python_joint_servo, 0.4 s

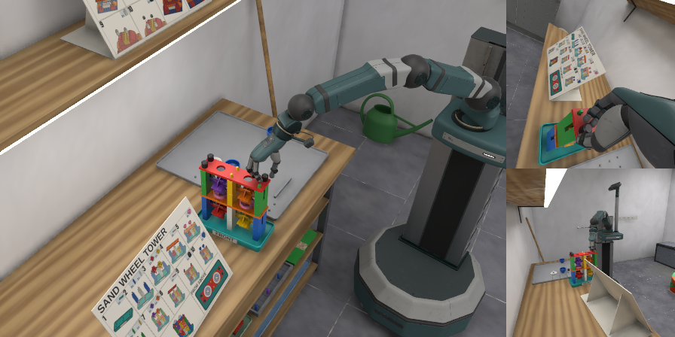R joints 30 59 45 41 3, 734 -373 262, -1 5 -100, 84 -54 -4, 23, tips 15 24 125, 21 62 126, 4 63 125. Torso joints 674. Base. Camera 1709 310 1332, -60 -45 -66, -62 78 3
arm.servo_j([0.527, 1.026, 0.784, 0.720, 0.060])
arm.gripper.move(0.023)
arm.move_thumb(0.015, 0.024, 0.125)
arm.move_index(0.021, 0.062, 0.126)
arm.move_middle(0.004, 0.063, 0.125)
torso.move(0.674)
base.move(0.000, 0.000, 0.000)

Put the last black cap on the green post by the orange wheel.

arm.servo_j([0.527, 1.005, 0.766, 0.759, 0.060])
arm.gripper.move(0.022)
arm.move_thumb(0.015, 0.029, 0.125)
arm.move_index(0.021, 0.065, 0.125)
arm.move_middle(0.004, 0.065, 0.125)
base.move(0.000, 0.000, 0.001)
